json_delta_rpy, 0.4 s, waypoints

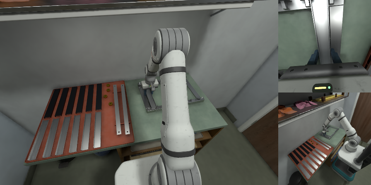R 610 -54 841, 7 0 -100, -5 100 0, 42. Base. Camera 2 135 1519, 67 -13 -73, -19 -98 0

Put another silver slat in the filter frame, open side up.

{"arm": {"position": {"x": -0.1, "y": 1.1, "z": 11.5}, "rotation": {"roll": 0.1, "pitch": 0.0, "yaw": 0.0}, "grip": 0.48}, "base": {"forward": 0.1, "left": 0.0, "turn_left": 0.0}}
